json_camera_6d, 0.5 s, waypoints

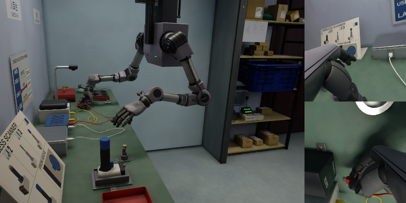R -542 27 1769, -27 40 -87, 10 92 39, 5, tips 15 37 123, 21 57 125, 5 57 125, -12 43 55, -28 40 51. L -151 104 1203, -50 83 23, 56 10 82, 96, tips 15 12 123, 26 -105 124, 5 -106 125, -16 -106 122, -40 -102 103. Base. Camera 569, 3 -96 -27
{"right": {"position": [-0.542, 0.027, 1.769], "rotation": [-0.957, -0.017, 0.289, 0.102, 0.915, 0.390], "gripper": 0.005, "thumb": [0.015, 0.037, 0.123], "index": [0.021, 0.057, 0.125], "middle": [0.005, 0.057, 0.125], "ring": [-0.012, 0.043, 0.055], "little": [-0.028, 0.040, 0.051]}, "left": {"position": [-0.151, 0.104, 1.203], "rotation": [-0.662, -0.541, 0.518, 0.560, 0.103, 0.822], "gripper": 0.096, "thumb": [0.015, 0.012, 0.123], "index": [0.026, -0.105, 0.124], "middle": [0.005, -0.106, 0.125], "ring": [-0.016, -0.106, 0.122], "little": [-0.040, -0.102, 0.103]}, "base": [0.000, 0.000, 0.000]}

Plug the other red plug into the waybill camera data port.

{"right": {"position": [-0.573, 0.033, 1.761], "rotation": [-0.958, -0.023, 0.287, 0.092, 0.921, 0.379], "gripper": 0.000, "thumb": [0.019, 0.063, 0.111], "index": [0.020, 0.042, 0.119], "middle": [0.005, 0.044, 0.118], "ring": [-0.012, 0.043, 0.056], "little": [-0.028, 0.040, 0.051]}, "left": {"position": [-0.152, 0.104, 1.202], "rotation": [-0.662, -0.542, 0.518, 0.560, 0.102, 0.822], "gripper": 0.096, "thumb": [0.015, 0.012, 0.123], "index": [0.026, -0.105, 0.124], "middle": [0.005, -0.106, 0.125], "ring": [-0.016, -0.106, 0.122], "little": [-0.040, -0.102, 0.103]}, "base": [0.000, 0.000, 0.000]}
